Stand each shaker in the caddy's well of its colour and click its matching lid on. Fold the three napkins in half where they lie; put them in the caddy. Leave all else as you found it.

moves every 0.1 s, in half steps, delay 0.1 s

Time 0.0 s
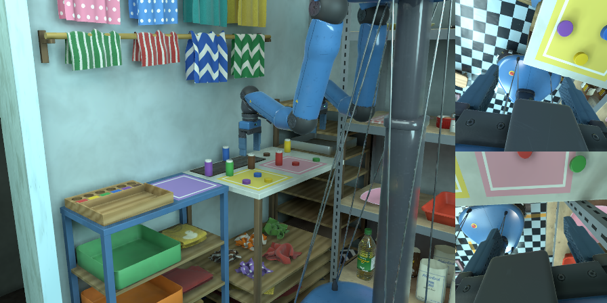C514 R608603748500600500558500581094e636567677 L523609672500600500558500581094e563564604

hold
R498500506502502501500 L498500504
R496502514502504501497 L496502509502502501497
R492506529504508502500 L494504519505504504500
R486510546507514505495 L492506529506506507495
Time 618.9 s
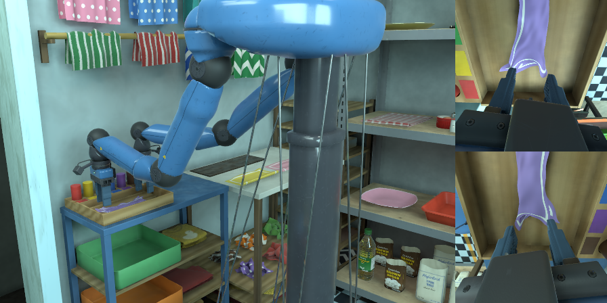C514 R419639643500600500413500550047e498579630 L389639611500600500560500420045e453596566

R499506502 L500504500
L500502500
hold
R501500498
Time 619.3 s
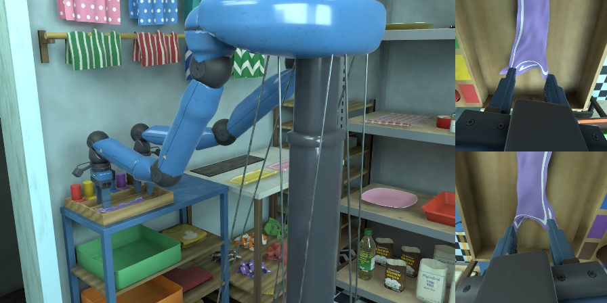C514 R419640644500600500412500547047e498578630 L389640612500600500558500418045e453596566

L500498500
hold
hold
L502496501
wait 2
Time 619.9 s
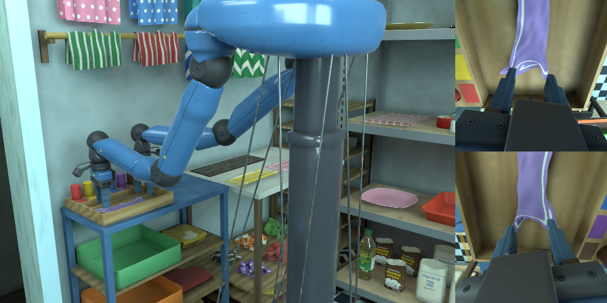C514 R419640644500600500412500547047e498579630 L389640612500600500558500418045e453596566

hold
R499508502501500498500 L500508500498500499500
R499516502499500497500 L500518500496502498500
R500520500 L500520500
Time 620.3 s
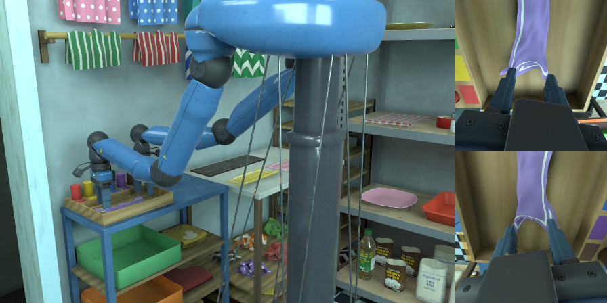C514 R419641644501600500412501547047e497578630 L389641612501600499558499418045e453596566

R500520500 L500520500500500500500
R500516500 L500518500
R500514500 L500514500
R500512500 L500512500
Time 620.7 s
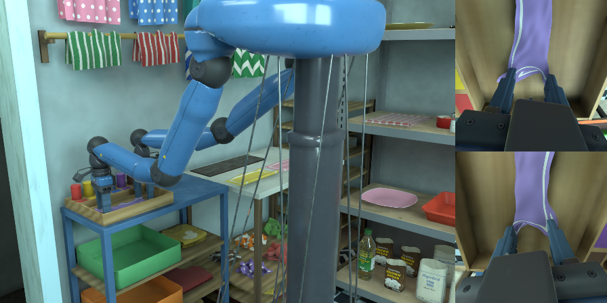C514 R419646644501600499412501547047e496577630 L389646612501600499557499418045e453596566

R500510500 L500510500
R500510500 L500510500
R500514500 L501512498
R500516500 L501514498
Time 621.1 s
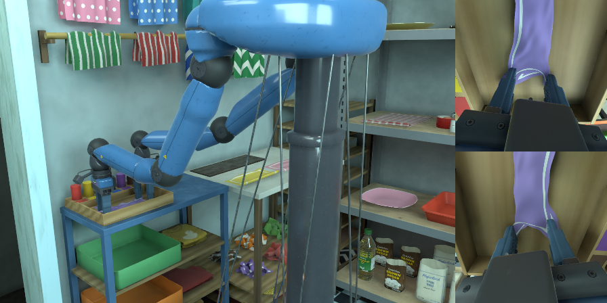C514 R419647644500600500412500547047e496576630 L389647612500600499557499418045e453596566

R502520501 L500518500
hold
R503522499499498497503 L501520498499500497504
hold
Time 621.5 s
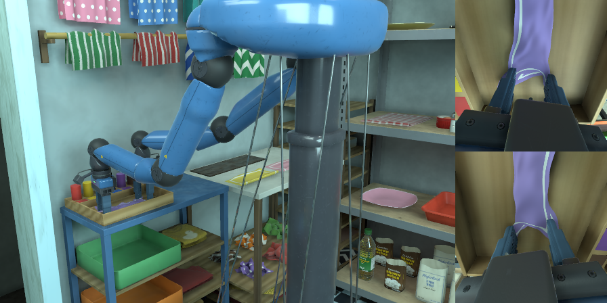C514 R419647644500600500412500547047e496576630 L389647612500600500557500418045e453596566

R505522498 L504520495
hold
R507522499500500496505 L502520496498500499505
R508522497 L502520496
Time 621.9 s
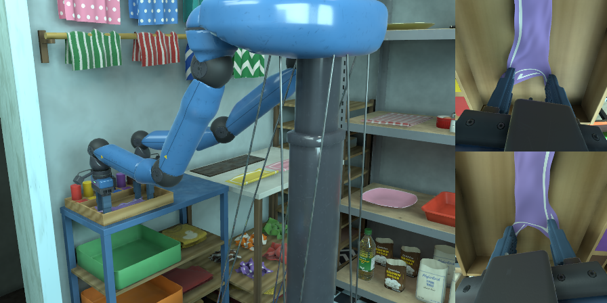C514 R419647644500600500411500546052e496576630 L389647612500600500558500418050e453596566

L502520494
hold
R508522497499500497504 L502520494499500497504
L504520495
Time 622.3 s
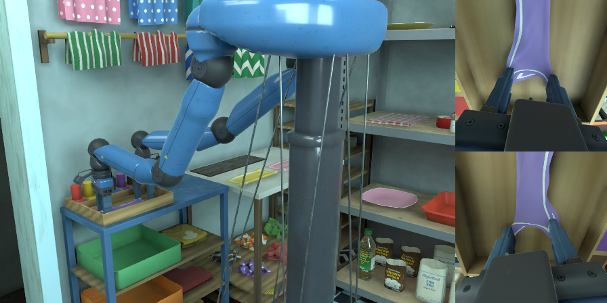C514 R419647644500600500411500547055e496577630 L389647611500600500558500418053e453596565

R508522497 L502520494
hold
R508522497500500496505 L502520494498500499505
R510522498 L505520493
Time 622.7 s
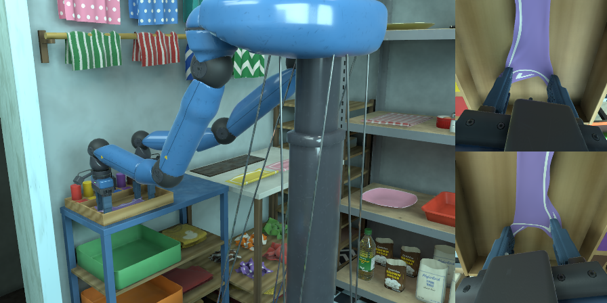C514 R419647643500600500412500547059e497577630 L389647611500600500558500418057e453596565

R508522497499500497500
L502520494
hold
hold
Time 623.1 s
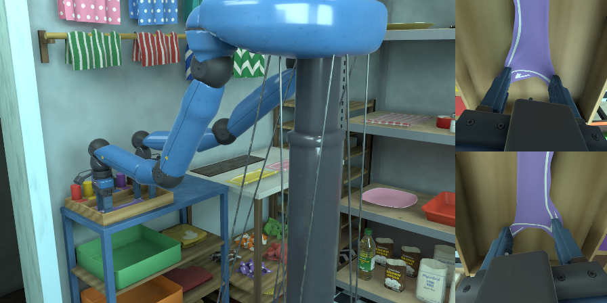C514 R419647643499600500412500547060e497578630 L390647611500600500558500418058e454597565

R507522499
R506520501500500496504 L502518496496500498504
L502518494
R507520499
hold
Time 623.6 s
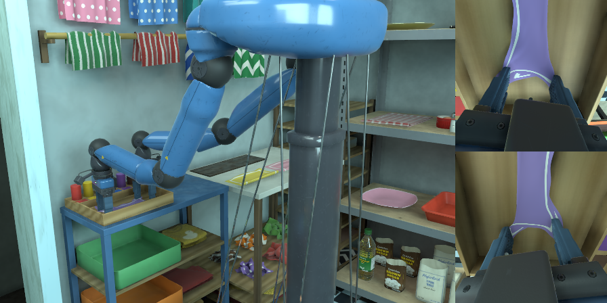C514 R419647643500600500412500547060e497578630 L390647610500600500558500418061e454597565

R509520500498500495507 L502518496497500497504
R509520500 L502518494
R507520499 L501518494
R507520499500500496500
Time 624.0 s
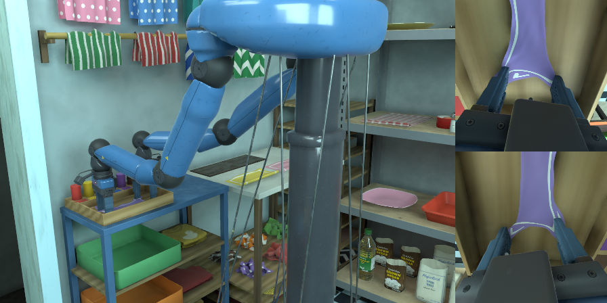C514 R420647643500600500412500547067e498578630 L390647610500600500558500418065e454597565

R507520499500500496504 L502518494496500498504
R509520500
R509520500 L502518494
hold
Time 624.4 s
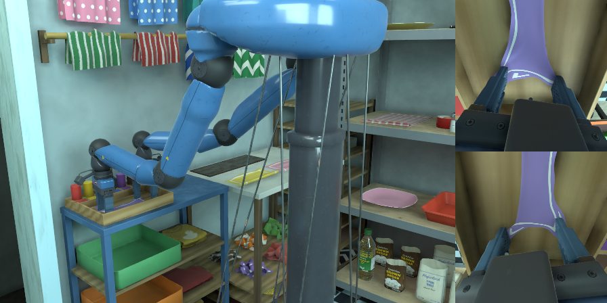C514 R420647643500600500412500547071e498579630 L390647610500600500558500418068e454597564

R507520499498500495504 L502518494497500497504
R510520498
L502518494
R507520499
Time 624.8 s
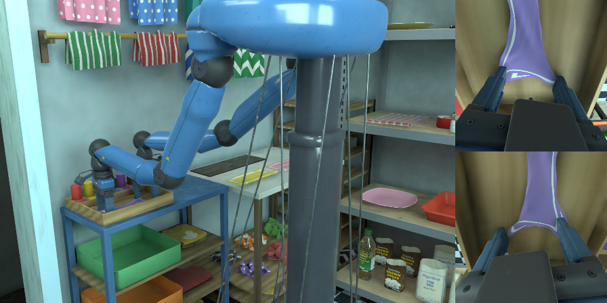C514 R421647643499600500412499547075e499579629 L390647610500600500558500418072e455597564

R509520500498500495503 L502518494496500498504
R510520498
L502518494
hold
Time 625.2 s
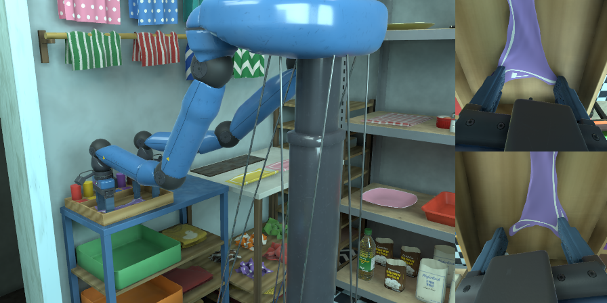C514 R421647642499600500411499546078e500580629 L391647609500600500558500418075e455597564

R510520498499500493504 L502518494497500497504
hold
R510520498 L502518494
hold
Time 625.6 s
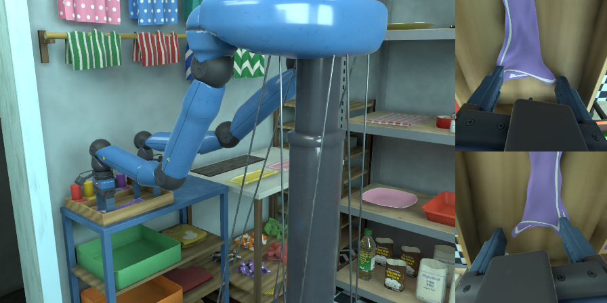C514 R421647642499600500411499546082e500581629 L391647609500600500557500418079e456598563

hold
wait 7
R505514498498500495500 L501512498499500497500
R501508498499500497500 L500508500500500500500
R500502500 L500500500
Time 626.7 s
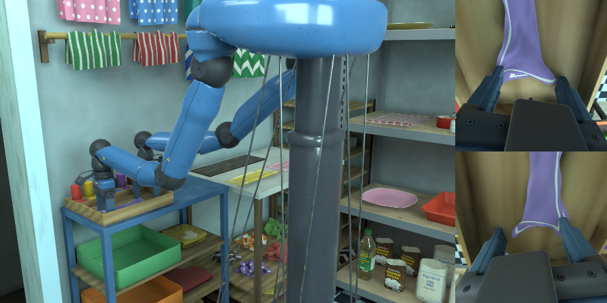C514 R421647642499600500411499546082e500581629 L391647609500600500557500418079e456598563

R501494498 L500494500
R501488498 L500486500
R500484500501502498491 L500482500500500500494
R496484500500504500500 L500484504500494500500
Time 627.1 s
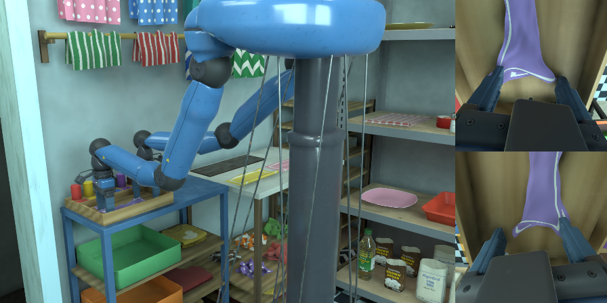C514 R421646642500600500411500546081e500581629 L391646609500600500557500418079e456598563

R491486500500506500482 L500488509500488500487
R490494502500510500500 L500494511500486500500
R489500500500510500487 L500498511500484500485
R489500500500510500500 L500500509500484500500
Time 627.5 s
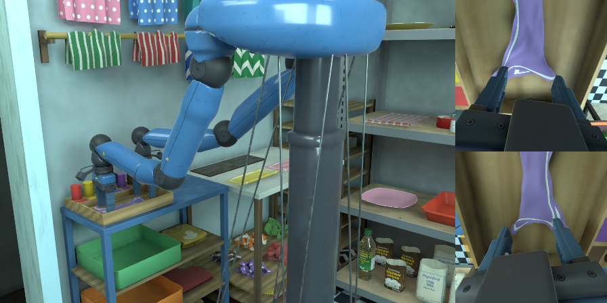C514 R420643642500600500414500551064e498579629 L391643610500600500563500423066e455597564

R490498502500508500500 L500500509500486500500
R495500502
R498500499500502500500
hold
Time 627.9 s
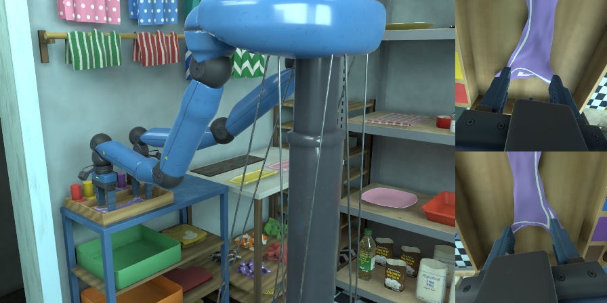C514 R418643643500600500417500555055e496577629 L391643612500600500570500429060e455597565

hold
hold
L502500501
hold
L502502501
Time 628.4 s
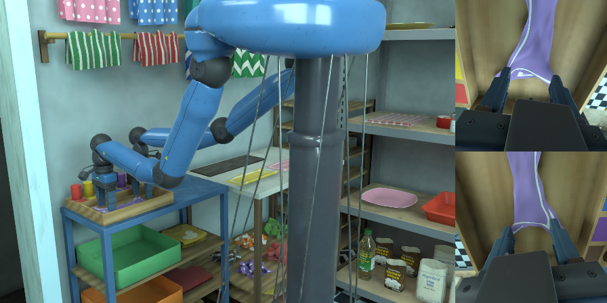C514 R417643643500600500417500556055e496577629 L391643612500600500570500429060e455597565

hold
hold
hold
R500508500498500499500 L500506500
R500514500 L500514500499500497500
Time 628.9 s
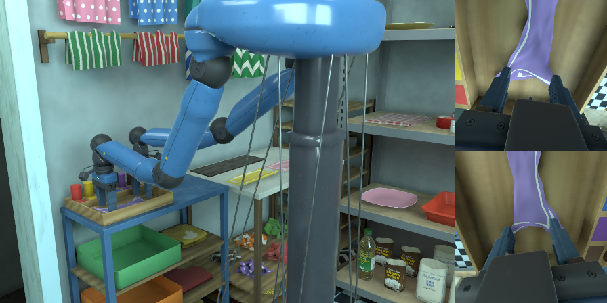C514 R417643643500600500417500556055e496577629 L391643612500600500570500429060e455597565

R500514500 L500516500
R500514500 L500512500
R502512501 L500510500
R500510500 L500510500
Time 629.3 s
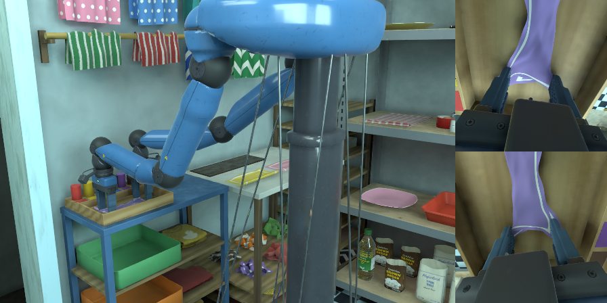C514 R417646643501600499417501556055e495576630 L391646612501600499570499429060e454597565

R500510500 L501510498
R503514499 L503514499
R502516501 L500516500
R502518501 L500520500
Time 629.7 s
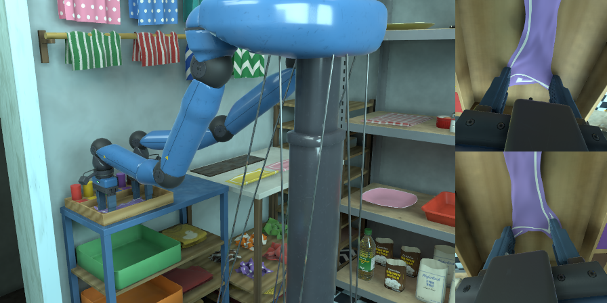C514 R417647643500600500417500556055e495575630 L391647612500600500570500429060e455597565

R502520501
hold
L501522498
R504522502499502497505 L499522497498498499504
R506522502 L498522495
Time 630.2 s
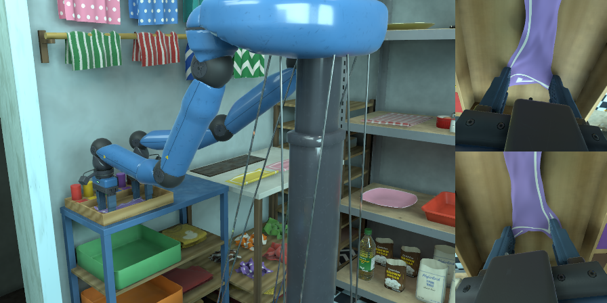C514 R417647643500600500417500556055e494575630 L391647612500600500570500429060e454596566

R507522503
R507522503500502496500 L496522494
R509522504500502496506 L496522494499500497505
R509522504501502498500 L494522493
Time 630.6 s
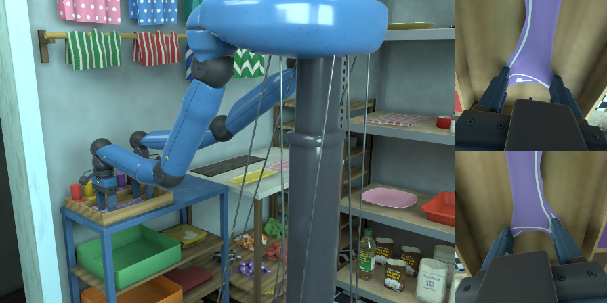C514 R418647643500600499418500557059e495575630 L391647612500600500571500429063e454596565

R508522506500504496500 L494522493
R508522506 L495522491498498499500
R510522507501502498505 L495522491498498499504
L495522491
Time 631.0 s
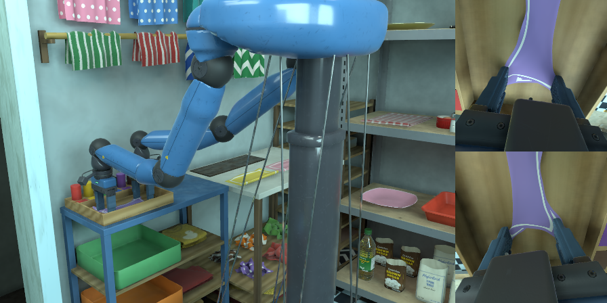C514 R418647643499600499419500558064e495576630 L390647612500600500571500430066e454596565

R510522507500502496500
L494522493
R510522507502502496506 L493522491498500499505
L493522491498498499500
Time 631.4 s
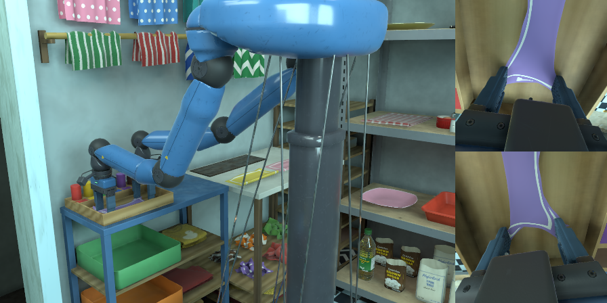C514 R419647644499600499419500559069e496577630 L390647611501600500571500430069e454596565

R510522507500502496500 L495522491
hold
hold
hold
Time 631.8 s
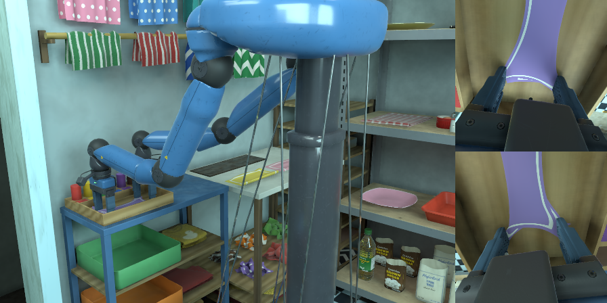C514 R419647644499600499420500560074e497577630 L389647611501600501572500430072e453596565

L495522491
R510522507500502496504 L493522491498500499505
R512522507 L494522489
R512522507
L493522491
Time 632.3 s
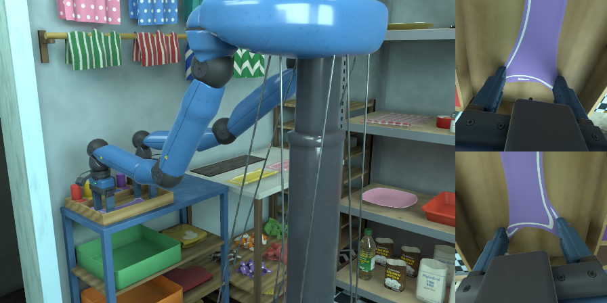C514 R420647644499600499420500560077e497578630 L389647610501600501572500430072e453596565

R510522507500502496505 L493522491496500500509
R511522509 L493522491
R511522509 L495522491
R511522509
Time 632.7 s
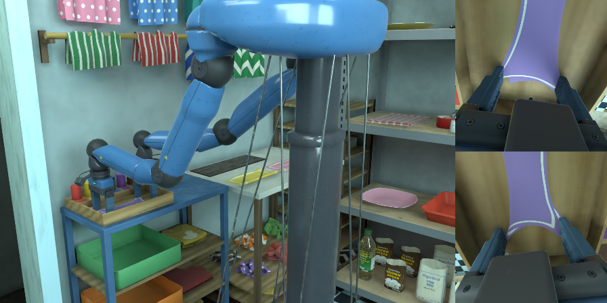C514 R420647644499600499420500560081e498578631 L388647610500600500572500430080e453596565

R512522507502502496504 L494522489498500499505
R512522507
R510522507 L495522491
R508520506502500496500
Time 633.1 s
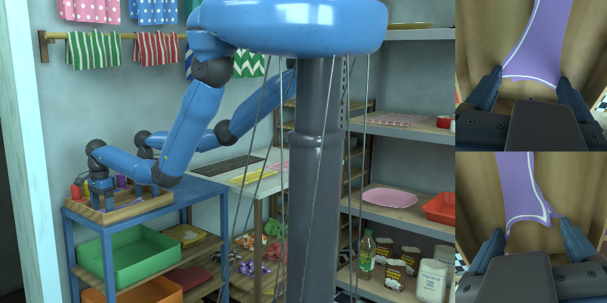C514 R421647645499600499421500561085e499579631 L388647609501600500572500430084e453596564

hold
hold
hold
R504514502 L497520492
R500508500502500501500 L497520492498498499497
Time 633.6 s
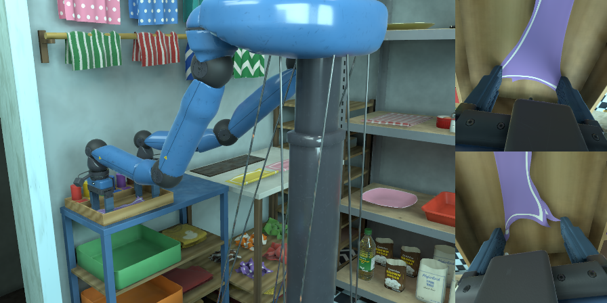C514 R421647645500600499421501561085e498579631 L388647609501600500572500430084e453596564

R500502500 L499520493
R500494500 L500520491
R498488499 L501520492
R496486498503498499489 L503520493500498500496
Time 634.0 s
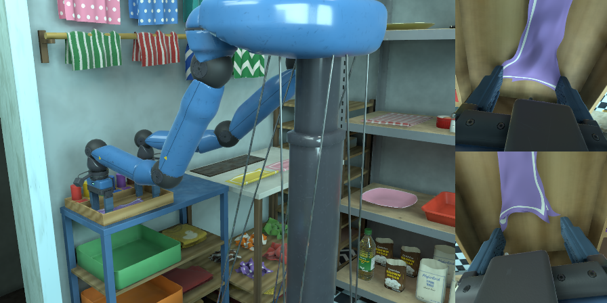C514 R422646645500600499421500562085e500580630 L388647609500600500572500431081e453597564

R495486496501492498500
R495490491500484500479 L502520494
R494496489500480500500 L504520495
R494500489500480500468 L505520493499498502496
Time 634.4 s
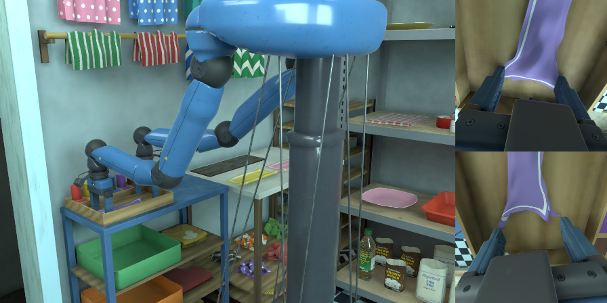C514 R421643644500600500416500555077e499580630 L388647608500600500573500431077e453597564

R492500488500480500500
R494502489500482500500
R494502493500488500500 L503520497502500501500
hold
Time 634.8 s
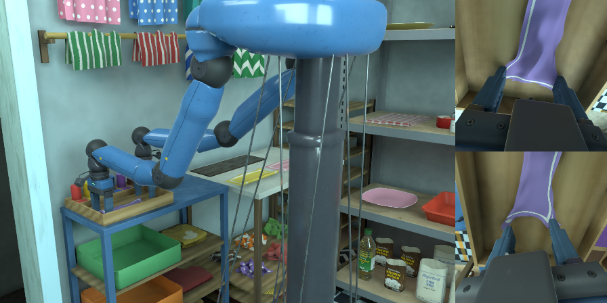C514 R420643641500600500409500542053e499580629 L388647608500600500573500432072e454597564

R497502501
hold
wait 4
R497504501
hold
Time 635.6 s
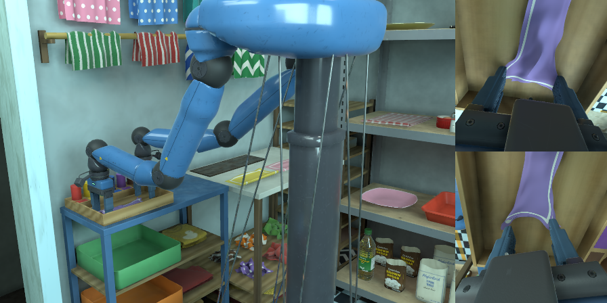C514 R420643641500600500409500542053e499580629 L388647608500600500573500432072e454597563

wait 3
L503516499
L502510501500500500500
L502502501
L502496501
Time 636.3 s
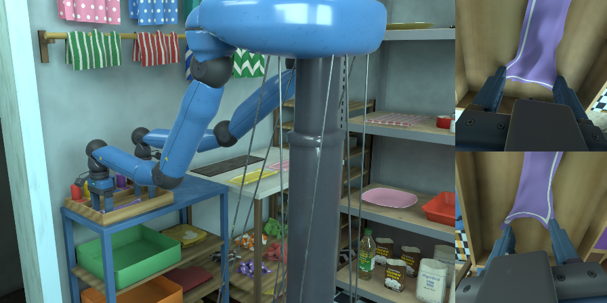C514 R420643641500600500409500542053e499580629 L388647608500600500573500432072e454597564

L502488501
L500482500500500500509
L494482504500498500500
L488484508500496500517
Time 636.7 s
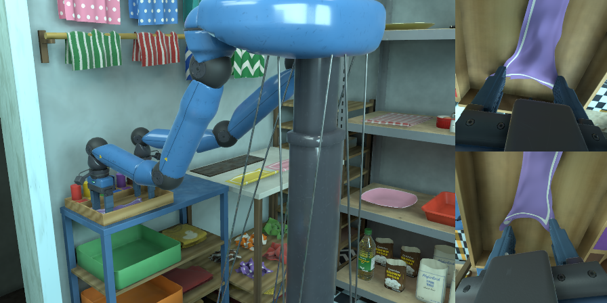C514 R420643641500600500409500542053e499580629 L388645608500600500573500432073e454597564

L486492507
L486498507500498500500
L491500505
L497500501502498501500
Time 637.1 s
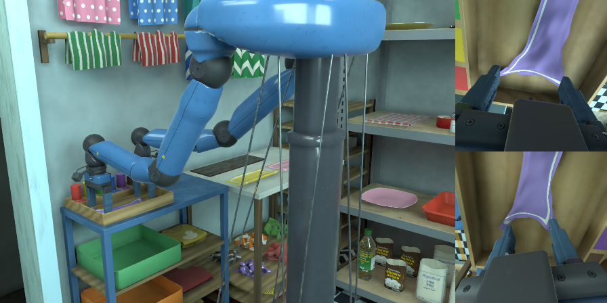C514 R420643641500600500409500542053e499580629 L386643609500600500575499434090e451595565

hold
hold
hold
hold
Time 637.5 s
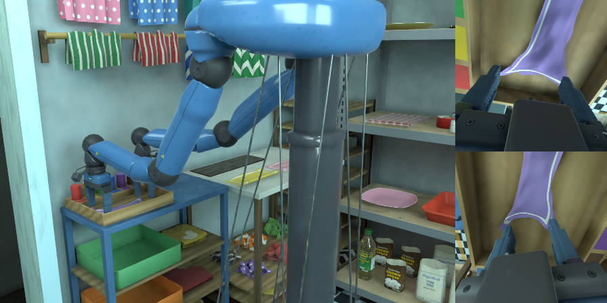C514 R420643641500600500409500542053e499580629 L385643610500600500575500434090e451595565

hold
L502506501
L502512501
L501516498
L501516498500498500500
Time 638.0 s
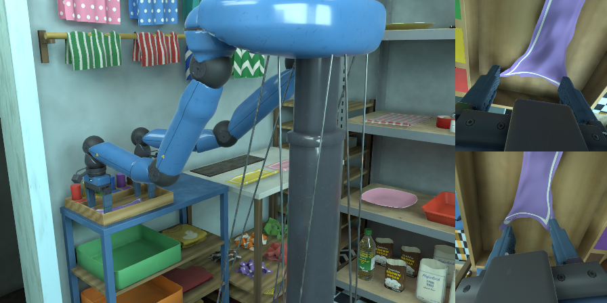C514 R420643641500600500409500542053e499580629 L385645610500600500575500434090e451595565

L501514498
L501510498
L501510498
L500512500
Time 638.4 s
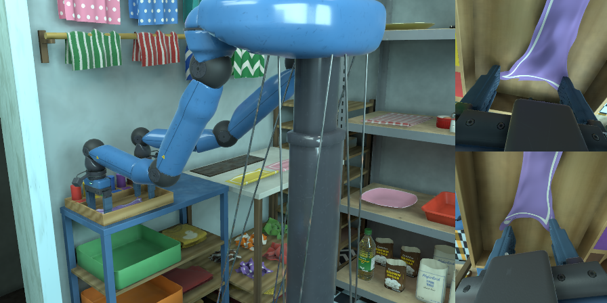C514 R420643641500600500409500542053e499580629 L385647609500600500576500435090e452595565

L500514500
hold
L501516498500496500500
L500516496500494500496
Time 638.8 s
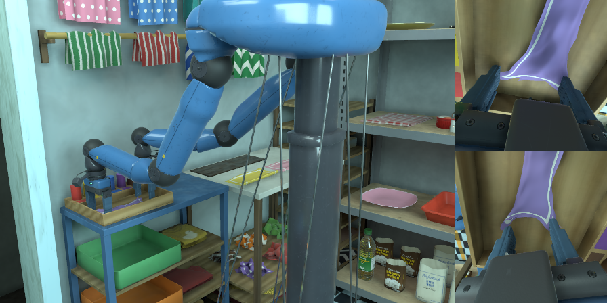C514 R420643641500600500409500542053e499580629 L385647609500600500576500435090e451595565

L501516494500494500500
L501516494500492500500
L501516494500492500500
L501516494500492500496
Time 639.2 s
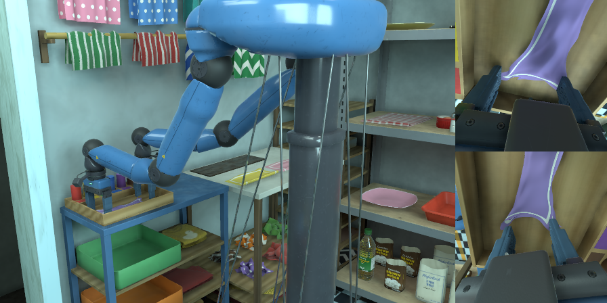C514 R420643641500600500409500542053e499580629 L385647609500600500579500439086e451595565

L499516493499492502500
L499516493499492502497
L499516493502492501500
L499516493502492501500
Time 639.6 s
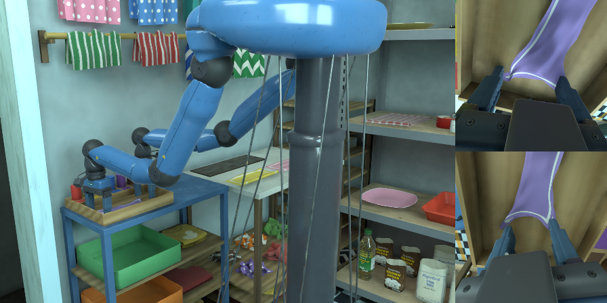C514 R420643641500600500409500542053e499580629 L385647608500600500583500444080e451595565

hold
L500514496
L502508496
L502502496499500502505
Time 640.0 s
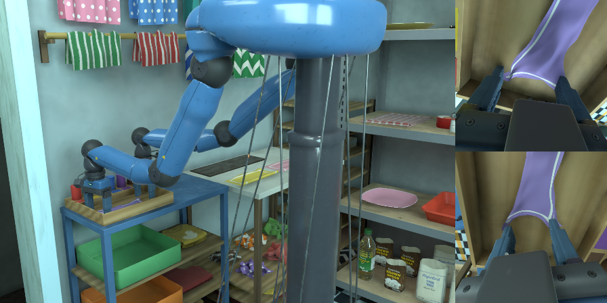C514 R420643641500600500409500542053e499580629 L385647608500600500584500446079e451596564

L499494497
L501486498
L500476500
L500474500502500501497
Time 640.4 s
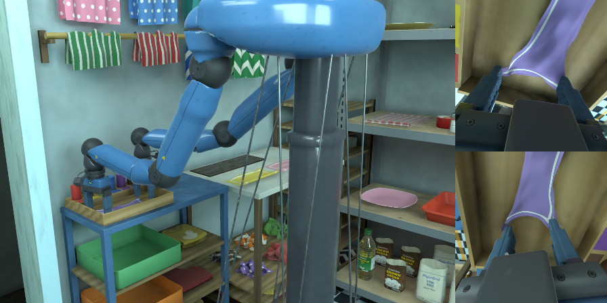C514 R420643641500600500409500542053e499580629 L385645607500600500584500446085e452596564

L500484500
hold
L500500500498500499507
hold
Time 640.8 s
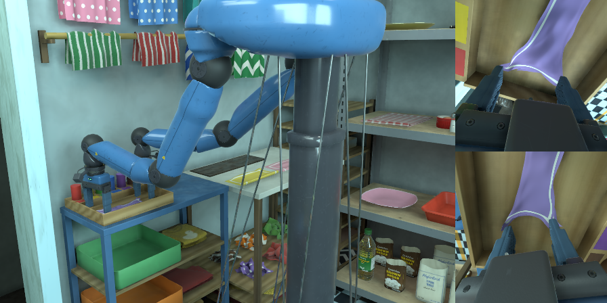C514 R420643641500600500409500542053e499580629 L385642607500600501584501446082e452596564

hold
hold
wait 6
R500494500 L499496497
R500482500e499482502 L499484497e501484498
